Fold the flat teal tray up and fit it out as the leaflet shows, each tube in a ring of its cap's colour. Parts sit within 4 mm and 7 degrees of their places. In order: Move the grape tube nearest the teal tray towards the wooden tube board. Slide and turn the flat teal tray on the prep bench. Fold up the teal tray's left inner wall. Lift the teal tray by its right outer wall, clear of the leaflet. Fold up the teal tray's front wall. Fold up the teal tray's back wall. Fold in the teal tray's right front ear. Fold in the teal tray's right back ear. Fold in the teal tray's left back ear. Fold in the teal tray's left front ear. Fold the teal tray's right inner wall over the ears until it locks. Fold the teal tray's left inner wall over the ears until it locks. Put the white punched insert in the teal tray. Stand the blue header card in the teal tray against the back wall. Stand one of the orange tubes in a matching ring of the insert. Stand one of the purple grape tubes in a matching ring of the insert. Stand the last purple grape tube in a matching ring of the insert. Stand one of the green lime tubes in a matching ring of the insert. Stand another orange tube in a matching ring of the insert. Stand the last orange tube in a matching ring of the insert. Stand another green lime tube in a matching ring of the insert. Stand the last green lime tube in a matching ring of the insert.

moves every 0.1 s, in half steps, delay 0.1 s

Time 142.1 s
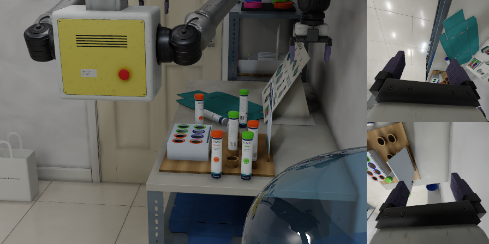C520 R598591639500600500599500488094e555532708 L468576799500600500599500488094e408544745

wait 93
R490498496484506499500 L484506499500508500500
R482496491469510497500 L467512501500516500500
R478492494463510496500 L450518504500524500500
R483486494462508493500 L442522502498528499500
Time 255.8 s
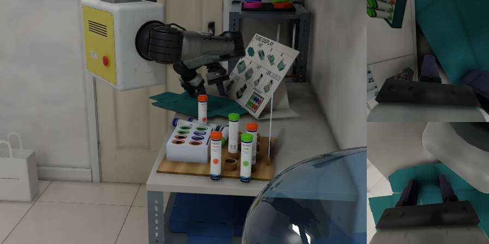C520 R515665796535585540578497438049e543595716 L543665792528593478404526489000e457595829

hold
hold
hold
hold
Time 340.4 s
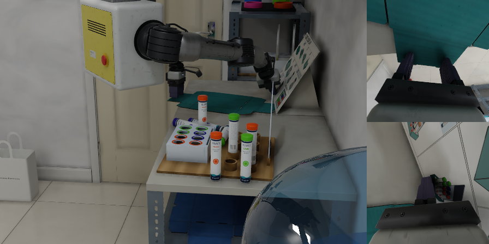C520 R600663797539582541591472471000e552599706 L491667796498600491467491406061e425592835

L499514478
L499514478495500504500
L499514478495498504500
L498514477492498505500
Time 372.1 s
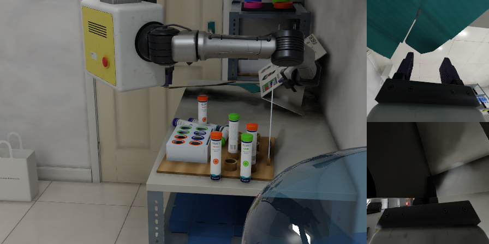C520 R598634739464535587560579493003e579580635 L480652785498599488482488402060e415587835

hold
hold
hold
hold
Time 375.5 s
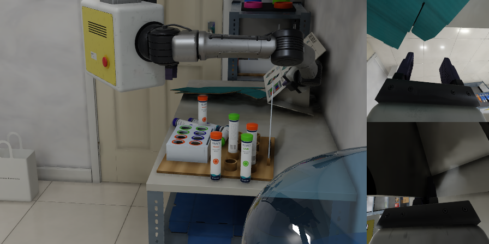C520 R603638740471542586573568491003e580581638 L486646794497599488474488404060e416585836

R518512504497502489500 L533504542500512500500
R516514505498502487500 L533504542500512500500
R513516506497500486500 L533504542500512500500
R509516508496500483500 L532504543500510500500
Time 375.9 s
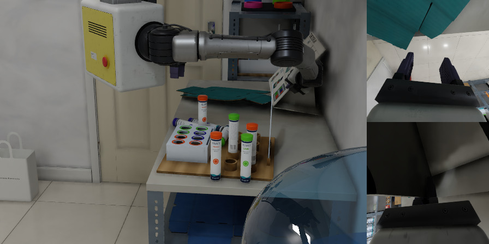C520 R606641741476546585580559490003e580582640 L494647803496599488465487407060e420585836

R506518509496502483500 L534504544500510500500
R504518509496502483500 L533504542503512499500e525492501
R505518508499500483540 L533504542503512499500
R507512504498500487540 L535502543500512500500
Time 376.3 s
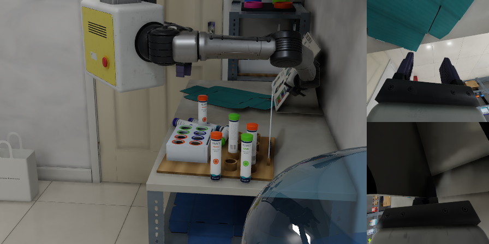C520 R606645744482549585587549490003e580583641 L501648812495599489457488410060e426584836

R511500497497500493540 L535502543500512500500
R513490482496500495540 L536504541501512498500
R516480463497500493540 L535504543501512498500
R509472451499500497540 L534504540500512500500
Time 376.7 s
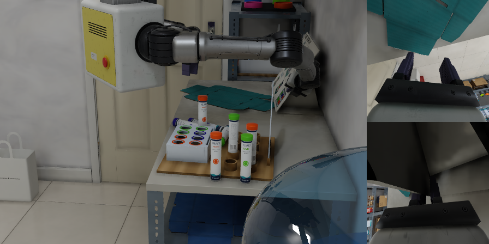C520 R608643740483551585588547489022e580581639 L508649822494599489449488415060e432585836

R505468447500500500538 L531504541500510500500
R493458446 L533504542500510500500
R479454447500498500513 L532504543502512501500
R464460456499496502500 L533504542502512501500
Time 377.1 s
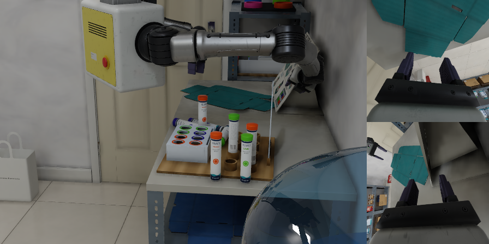C520 R607635728483551585588547489058e578574626 L515649831493599490442487420060e439586835

R449472468500492504491 L531504541501512498500
R436484482500486507500 L528502538501510498500e532498494
R429492489501484510491 L523502531500508500500e528496494
R425496491500482512500 L513502517
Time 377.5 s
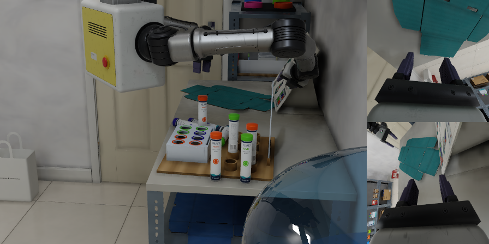C520 R594630724474549583586551497040e576570619 L522650838492599490436487424060e446586833

R425498491500482512491
R424498490501482510500
R425498491501482510491 L500500500
R437498492501486510500
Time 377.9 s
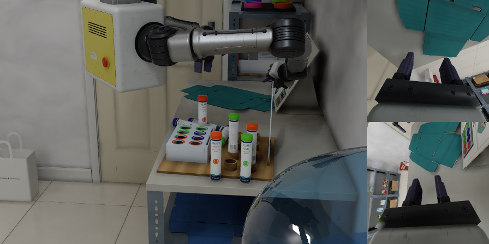C520 R577630722460547579581557508023e575570616 L522650839492599490436487424060e446587833

R452498494502490508492
R473500498501494506500
R491500499499496502493
hold
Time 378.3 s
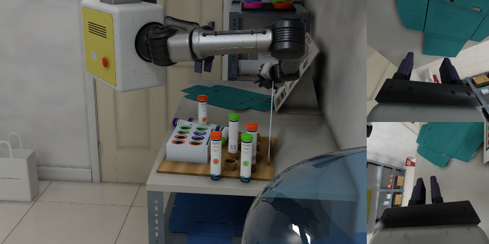C520 R571630721454545577579561512006e575570616 L522650839492599490436488424060e447587833

R502500501500500500497
hold
R500500500
R502498504501500498500
